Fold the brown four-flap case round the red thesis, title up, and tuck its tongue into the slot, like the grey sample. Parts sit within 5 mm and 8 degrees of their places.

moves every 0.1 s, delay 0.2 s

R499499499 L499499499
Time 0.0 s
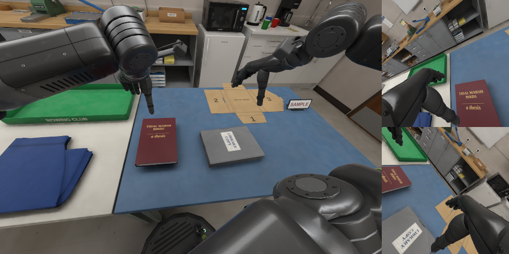C549 R551563343500600500451500587096t515488623i521606624m504606625r487607622l472604602e621519269 L466570335500600500549500413096t515512623i521394624m504394625r487393622l472396602e413534268

hold
L500499501501501500500
L501498504503502500500
L503498508506504500500
L504497512508506501500
L505496515510508501500e501497500
L508494518512510502500
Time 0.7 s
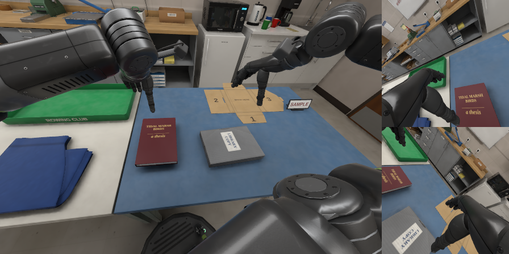C549 R551563343500600500451500587096t515488623i521606624m504606625r487607622l472604602e621519269 L467569338500600505546505411096t515512623i521394624m504394625r487393622l472396602e413535268

L510492519513512502500
L512490520515514503500e500500500
L515488521517516504500e499499499
L518486520518518506500e500497499
L521486518518521507500e499499499
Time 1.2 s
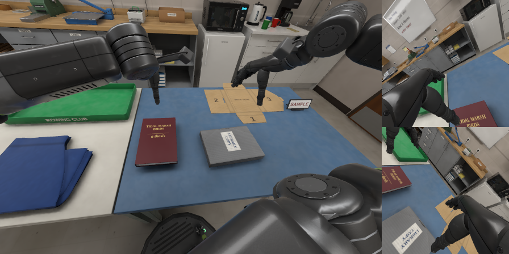C549 R551563343500600500451500587096t515488623i521606624m504606625r487607622l472604602e621520269 L472566349499596528525527407096t515512623i521394624m504394625r487393622l472396602e413534268

L523485515519524509500e498500499
L526483511521526511500e498500499
L528483506522528513500e498500499
L530482501522530517500
L529483497523530520500
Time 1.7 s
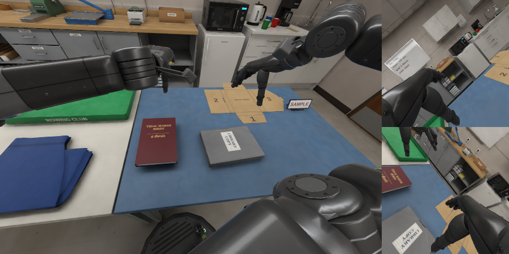C549 R551563343500600500451500587096t515488623i521606624m504606625r487607622l472604602e621519269 L486557359503579562476560424096t515512623i521394624m504394625r487393622l472396602e412533267

L527483493525531523500
L523483489528531527500
L518483487531531530500
L513484485534530533500
L507487484536528535500
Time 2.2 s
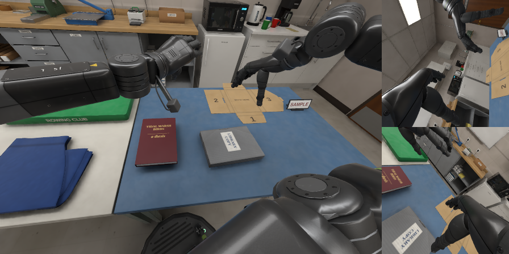C549 R551563343500600500451500587096t515488623i521606624m504606625r487607622l472604602e621519269 L499548357514551585424560476096t515512623i521394624m504394625r487393622l472396602e410534266

L503490483538526536500
L497495483539526536500
L492500484539525536500e492502495
L487505484539525537500e492500494
L483510484536524536500e492501494
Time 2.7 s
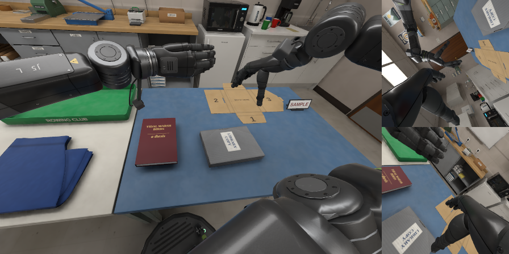C549 R551563343500600500451500587096t515488623i521606624m504606625r487607622l472604602e621520269 L502542349544503590411486544096t515512623i521394624m504394625r487393622l472396602e404535262

L478516485533524536500e493502495
L473520486530524535500e493502495
L470523488526523533500e494503496
L466524489522522532500e494501495
L464523490519522530500e495499495
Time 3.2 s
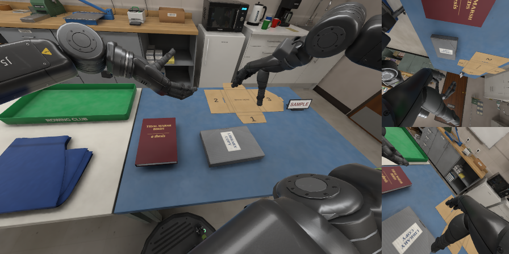C549 R551563343500600500451500587096t515488623i521606624m504606625r487607622l472604602e621519269 L493549341577496564459420544096t515512623i521394624m504394625r487393622l472396602e400536260

L462522490515521528500e495499495
L461520490512519526500e495502496
L462518490509517524500e496502497
L464516491506515521500e497500497
L466513491504513518500e497501498
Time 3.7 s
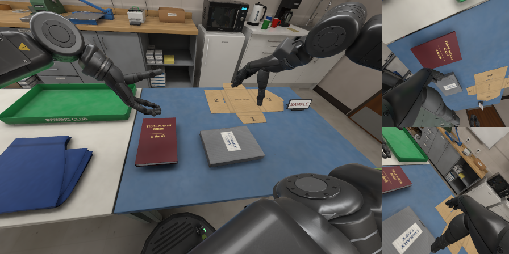C549 R551563343500600500451500587096t515488623i521606624m504606625r487607622l472604602e621519269 L473564334591528532523405520096t515512623i521394624m504394625r487393622l472396602e396537256

L470510492502512516500e498501498
L474508492501510514500e499500499
L479505493501508511500e499499499
L484503495500506508500
L489501496500503505500
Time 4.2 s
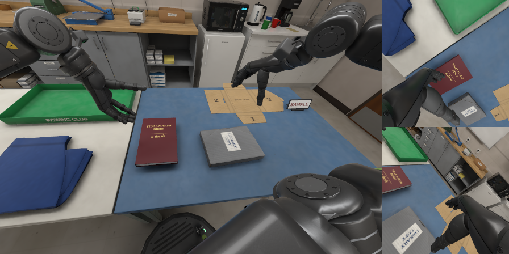C549 R551563343500600500451500587096t515488623i521606624m504606625r487607622l472604602e621519269 L459570330585550517549413509096t515512623i521394624m504394625r487393622l472396602e395538255

L494500497
L498500498
L499500499500500500500
hold
L500499499
hold
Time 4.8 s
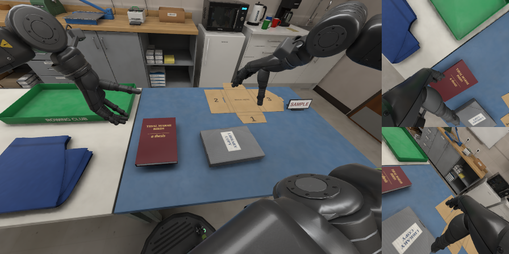C549 R551562343500600500451500587096t515488623i521606624m504606625r487607622l472604602e621519269 L454571329582555513555417507096t515512623i521394624m504394625r487393622l472396602e395537254

hold
L500498498
L499497498
hold
hold
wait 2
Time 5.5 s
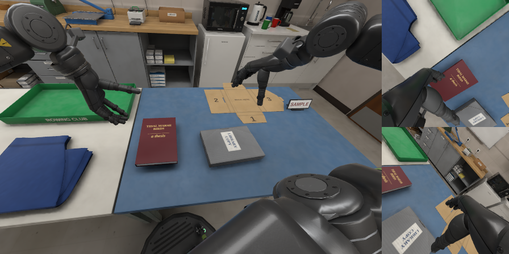C550 R551562343500600500451500587096t515488623i521606624m504606625r487607622l472604602e621519269 L455571329582555513555417507096t515512623i521394624m504394625r487393622l472396602e395537254

R499498501502499501500
R497496505505498502500 L500499498
R495494509508497504500
R493492513511496505500
R490490516514495506500e506516504
R487486519518493508500e507521506
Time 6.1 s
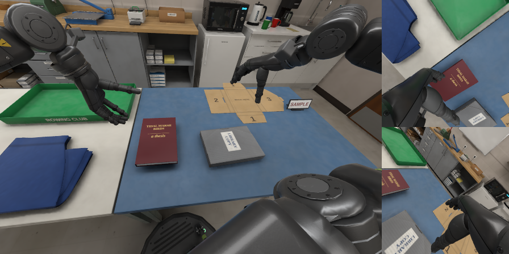C549 R550561346496600508448491585096t515488623i521606624m504606625r487607622l472604602e622521269 L455571329582555513555417507096t515512623i521394624m504394625r487393622l472396602e395537254

R484482521522491509500e507524507
R482478521525490509500e506526508
R479474519527488509500e505527510
R477470517530487508500e503528513
R475468514532487506500e501527516
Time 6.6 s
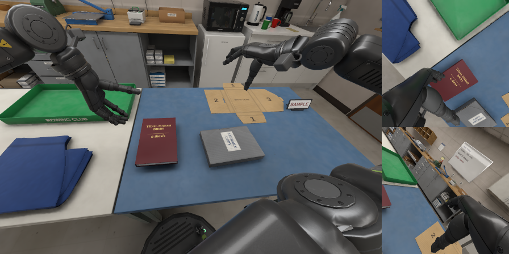C549 R542552358478589541441455567096t515488623i521606624m504606625r487607622l472604602e625532272 L455571329582555513555417507096t515512623i521394624m504394625r487393622l472396602e394537254

R474470509533487504500e499526518
R473470504534486503500e497525519
R472471499535486501500e495522520
R469474495536486498500e492520524
R467476489537487496500e490513525
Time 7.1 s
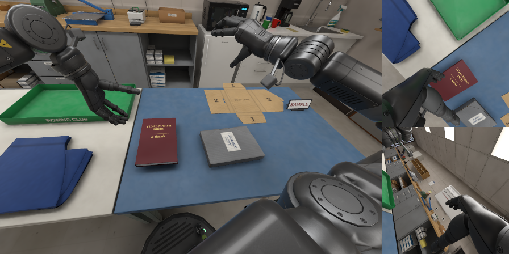C549 R528536365457551574435425514096t515488623i521606624m504606625r487607622l472604602e626546281 L455571329582555513555417507096t515512623i521394624m504394625r487393622l472396602e394537254

R464478483538486495500e490509524
R462484476538485493500e489505524
R460488470539484492500
R460493464539483491500
R463499461538483490500e486498523
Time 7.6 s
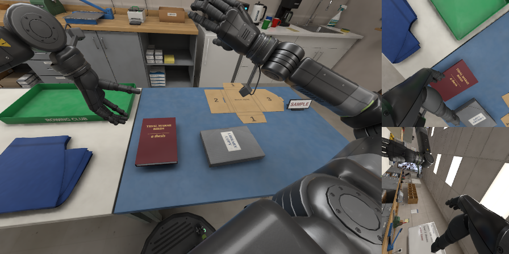C550 R509523357438503579434444450096t515488623i521606624m504606625r487607622l472604602e621552293 L455571329582555513555417507096t515512623i521394624m504394625r487393622l472396602e395537254

R467505460537483489500
R470510459537483488500
R475518463534484487500
R481520467531484487500
R486523471529485487500e492464505 Le500500501
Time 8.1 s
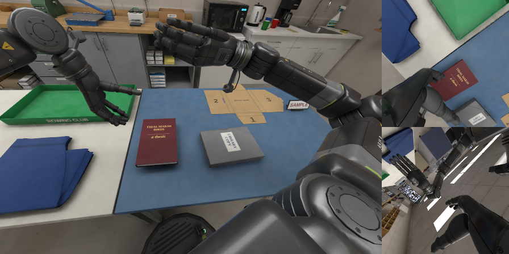C549 R491526337416473547451503413096t515488623i521606624m504606625r487607622l472604602e613553305 L454572329582555513555417507096t515512623i521394624m504394625r487393622l472396602e394537254

R491524476526486488500e494459501
R495527478527486487500e494459500
R499531480529486485500e494464499
R502527484527487486500e495468498
R503521490518491489500
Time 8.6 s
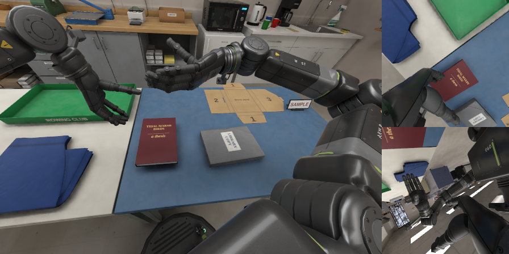C549 R485536324404476516475546415096t515488623i521606624m504606625r487607622l472604602e608546309 L455571329582555513555417507096t515512623i521394624m504394625r487393622l472396602e395537254

R502512495510495493500
R501507497505498495500
R500502498502499497500
hold
hold
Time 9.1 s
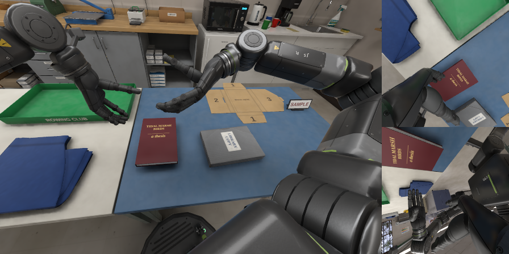C550 R486545320401489499493568427096t515488623i521606624m504606625r487607622l472604602e607537309 L455571329582555513555417507096t515512623i521394624m504394625r487393622l472396602e395537254

R500499498
hold
R500500499501499500500t500502501i500498501m500497500r500497500l500498501 L499500499t500498501i500502501m500503500r500503500l500502501
R500503502506496497500t500506502i500497501m500498500 L498503498500501500500t500495502i500503501m500502500
R502508506511493494500t500502501i500498501m500498500r500498500 L497507498500501501500t500498501i500502501m500502500r500502500
R504514511513492492500t500504501i500498501r500497500l500498501 L496511497500501502500t500496501i500502501r500503500l500502501
R506519514513491491500t500511502i500494501m500497500r500495500l500496502 L496513497499501502500t500489502i500506501m500503500r500506500l500504502
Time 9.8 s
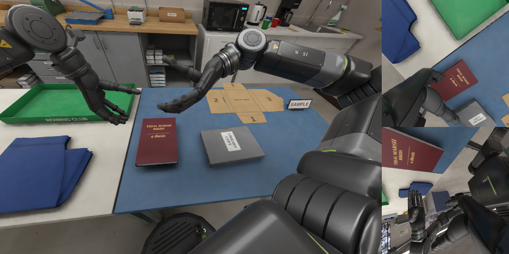C550 R486546320401491496496571430096t515490624i521604625m504604625r488604622l472603603e606536309 L454571329582555513555417507096t515510624i521396625m504396625r488396622l472397603e394537254

R507521515514492491500t500502500i500499500m500498500r500498500l500501500 L496515497499501502500t500498500i500501500m500502500r500502500l500499500
R507522516514492491500t500503500i500496500m500495500r500495500l500498501 L496515497500501502500t500497500i500504500m500505500r500505500l500502501
R507523515514493490500t500500499i500497500m500495500r500495500l500496502 L496515497500501502500t500500499i500503499m500505500r500504500l500504502
R507525513514494489500t500502499i500496500m500495500l501494503 L496514497t500497500i500504500m500505500r500505500l500506503
R506526512514494490500t500503499i500497499m500495500r500495500l501495502e492501507 L496515498500501502500t500497500i500504500m500505500r500505500l500505502
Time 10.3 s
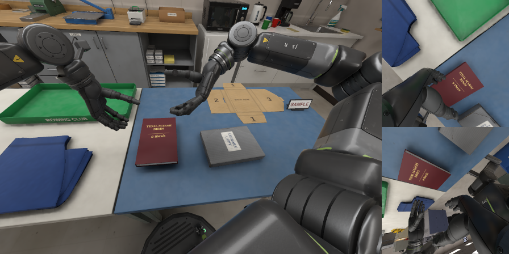C550 R490556327402508481517585450089t515497625i521600626m504601625r488600622l472601604e601532312 L453579328581558511558419507089t515503625i521400626m504399625r488400622l472399604e393540254

R505528510514495490500t500504500i500497500m500495500r500495500l500494502e493504507 L497515498500501502500t500497500i500505500m500505500r500505500l501506502
R505531507514495489500t500505500i500496500m500495500r500495500l500498501 L498515498499501502500t500497500m500505500r500505500l501502501
R503533504514496489500t500506500i500495500m500495500r500495500l500496502 L498515498499501502500t500497500i500504500m500505500r500505500l500505502
R501534500514496489500t500505500m500495500r500495500l500496501e491501507 L498514498t500497500i500505500m500505500r500505500
R499536497514497489500t500505500i500496500m500495500r500495500l500493501e492502507 L498515498500501501500t500495500i500505500m500505500r500505500l500507501
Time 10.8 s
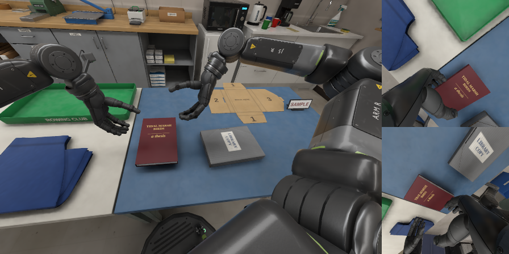C550 R493572334408532476538589474076t515502624i521593626m504593625r488591622l472593608e597532315 L451587327579561509560421506076t515499625i521409625m504407625r488409622l472407608e393543254

R498537495514498489500t500505500i500495500m500495500r500496500e489501508 L498514498500501502500t500497500i500505500m500505500r500504500
R497537494514498488500t500505500i500495500m500495500r500495500l500495500e487503510 L498515498500501502500t500495500i500505500m500505500r500505500l500505500
R497530493514499488500t500505500i500495500m500495500r500495500 L498511499500501502500t500492500i500505500m500505500r500505500
R498521494514499489500i500495500m500495500r500497500 L498509499t499497500i500504500m500505500r500503500
R499509496509500493500t500508500i500496500m500498500 L499503499500501501500t500497500
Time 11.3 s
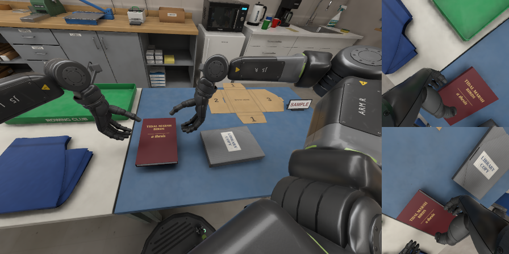C550 R493592333418554481555583499061t515510624i521585625m504585625r488584622l472585609e592533320 L450595327577563507563422506064t516494625i521416625m504415625r488416622l473415609e393547254

Rt500501500i500498500m500498500 Lm500501500
R500500498501500500500t500506500i500496500m500498500 Lt500491499i500505500m500502500
R500499499t500497500i500499500m500499500 Lt500498500i500501500m500501500
R500499499500500500500 Lt500493499i500504499m500503499
Ri500502500 Lt500503500i500498500m500499500
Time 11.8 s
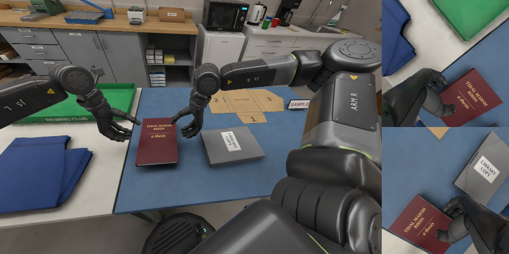C550 R493598332424564489563577510048t515517624i521579625m504580625r488581622l472583609e588530321 L450598327576564506564423505049t515485624i521422625m504420625r488419622l472417609e393548255

Ri500501500 Lt500502500m500499500
R499498498
R499497498
hold
hold
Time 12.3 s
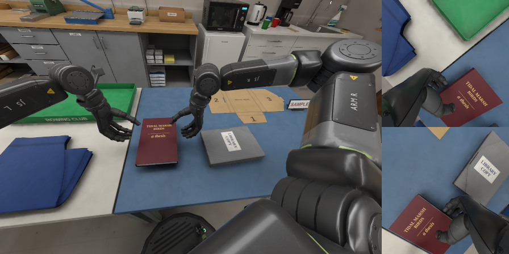C550 R493598332424564489563577510052t515513624i521580625m504580625r488581622l472583609e588530321 L450598327576564506564423505051t515486624i521420625m504420625r488419622l472417609e393548255

hold
R499511497 L503511498
R497523495 L507522497
R495525495e494515508 L509526497
R492517497e493513508 L508518499
R490510498 L510510499
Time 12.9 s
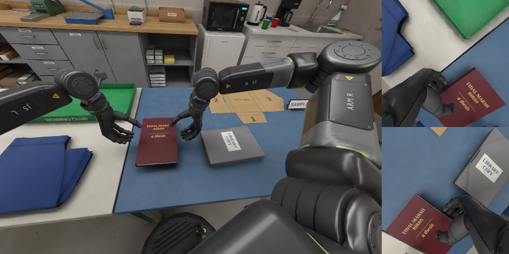C550 R493603331424564489564577510052t515513624i521580625m504580625r488581622l472583609e586532323 L451603327576564506564423505051t515486624i521420625m504420625r488419622l472417609e393550255

R487502498 L512502500
R488500497 L512501499
R489499497 L511499500
R489499497 L511499500
R489498498500499501500m500497501 L511499500500500499500m500503501
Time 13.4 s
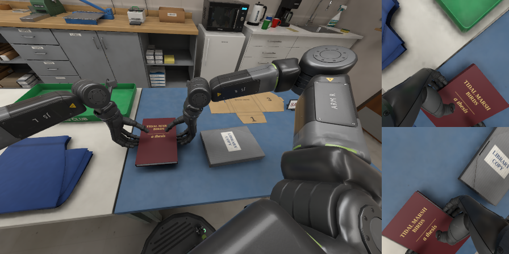C549 R488608331425565489564576510054t515513624i521582625m504583625r488581622l472583609e580535326 L456608327576565506565424505053t515486624i521419625m504418625r488419622l472417609e396552258

R489492500500497502500m500495501 L510493498500498498500m500506501
R489483503500494503500i500495500m500494501 L509485497500495497500i501505500m500507501
R487469506500493503500m500491500 L505470498501493497500i501507500m500510500
R484458508500492503500i501490500m500487500e494485498 L500458501501493497500i500510500m500513500r500502500
R474459514500492504500i501488500m500485499r500498500 L491459508501493497500i500511500m500515499r500503500
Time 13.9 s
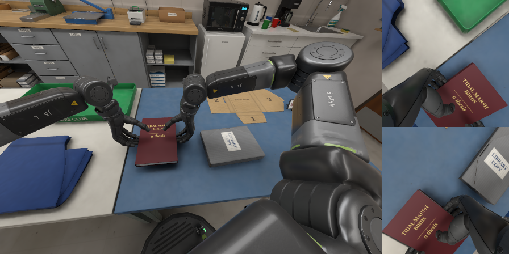C550 R486606331427566486565575512060t515513624i521587625m504589626r488582622l472583609e579533326 L457606327574566509566425509059t515486624i521413625m504412626r488417622l472417609e396550258

R465468522500492504500i501487500m500484499 L481469516501493497500i500512500m500516499
R457481527500492503500i500486499m500483498r500497500 L475481523501494497500i500513499m500517498e504494502
R453489529500492503500i500486499m500482497 L472490525501494497500i500513499m500518498r500503500e505497503
R452494529500493504500i500486499m500482497r500499500 L472495526502493497500i500513499m500518497
R452496529500493504500i500486499m500481497 L473497526502493497500i500513499m500518497
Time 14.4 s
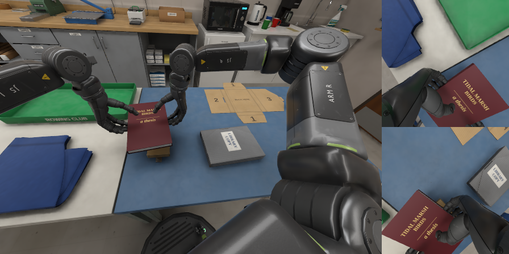C550 R476591341429567476563575520058t515513624i521585625m504587626r488581622l472583609e568528328 L446590333572567518564426517057t515487624i521416626m504413626r488419622l472417609e396543256

R452498528500492504500i500486499m500481497r500501500 L473499526502493497500m500519497r500501500
R453499526500492504500m500481497 L475501525502494497500i500512499m500519497
R459501520499492504500 L483503520502494497500m500519496r500499500
R468502512499493504500m500483496 L493503514502494497500r500498500
R479500503499495504500i500489499m500483496 L503501508502496496500m500518496
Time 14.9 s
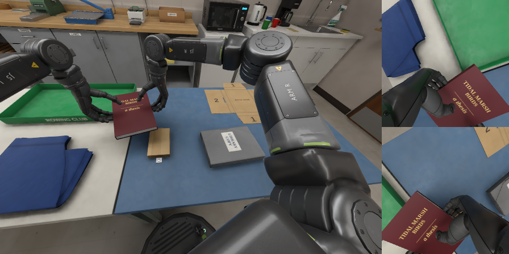C550 R456591358433567467561574528053t515513624i521580625m504582626r488581622l472583609e544533332 L427591346569567528562426525053t515487624i521420625m504417626r488421622l472417609e400544260

L509498504m500518496
Ri500490499m500483497 Lm500518496
R491497491 Li501510499
L512497503502501497500m500518496
L512497503i501509499
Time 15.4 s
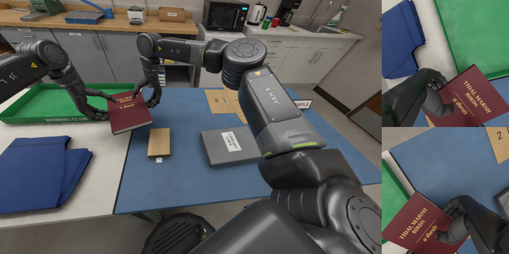C550 R451592363435567463559575532052t515513624i521579625m503581625r488581622l472583609e535536331 L422592349567567532560425530052t515486625i521421625m504419625r488419622l472417609e401545261

R490497492i501491499 Lm500518496
Rm501484497 B500499499
Ri501492499 B500497499
Li500507500m500518497 B501495498
B501494497
